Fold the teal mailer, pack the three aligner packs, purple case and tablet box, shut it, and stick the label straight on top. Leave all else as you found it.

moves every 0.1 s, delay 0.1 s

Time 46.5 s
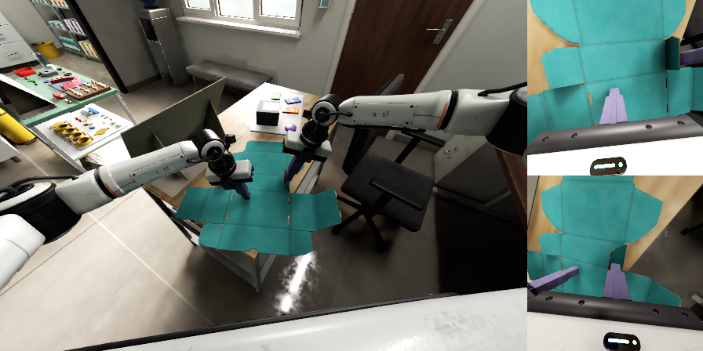C550 R522620347476597502597524492000e595533302 L486632335526596511596474493000e409564282 E493550

R510494500
hold
hold
hold
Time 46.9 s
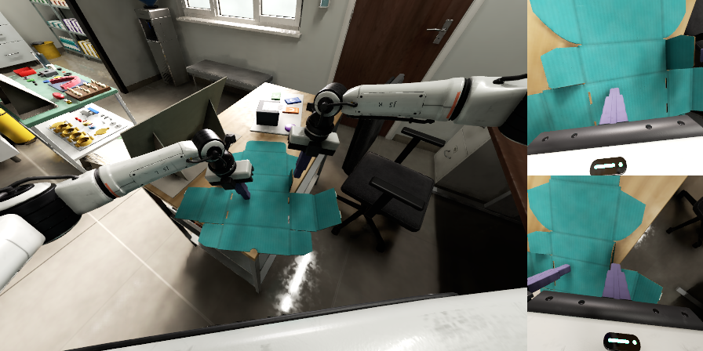C550 R529615346486599502599514492000e596529301 L486632335526596511596474493000e409564282 E493550

hold
R501500498
R505495483499500498500
R510490466499500497500
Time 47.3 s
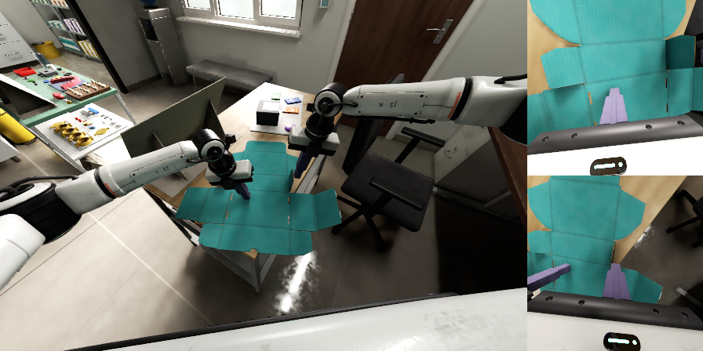C550 R529615345486599501599514492000e596529301 L486632335526596511596474493000e409564282 E493550

R513492454500500496500e522486485
R514497448500500496500e520489485
R514500446499500495500e520492485
R514501446498500495500e516495487
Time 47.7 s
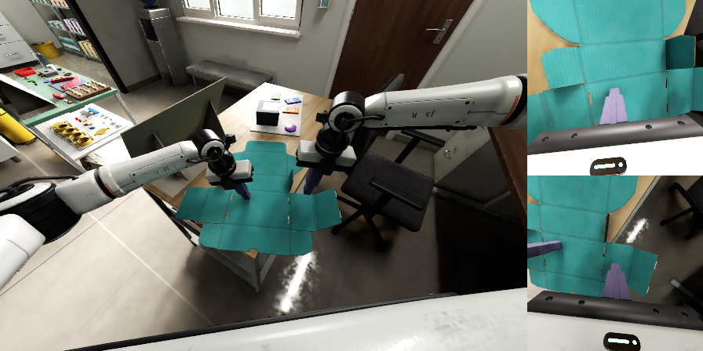C550 R535612324492600502599508492000e605524295 L486632335526596511596474493000e409564282 E493550

R514502446498500495500e515497488
R514506449499500495500e511500491
R510522463499500497500e503508498
R506539479498500498500e496516506
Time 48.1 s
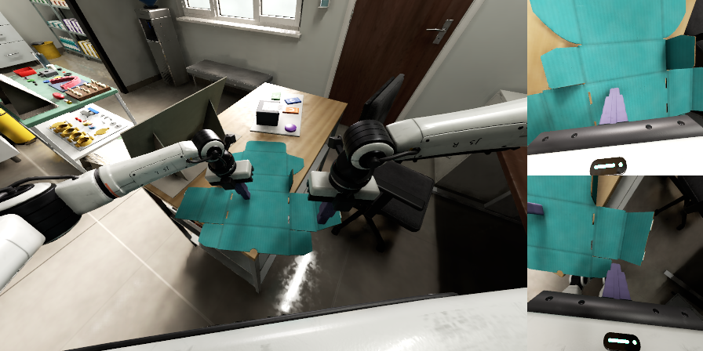C550 R540614302499600502600501492000e611523290 L486632335526596511596474493000e409564282 E493550

R502542491
R499535498
R498525501
R498517500
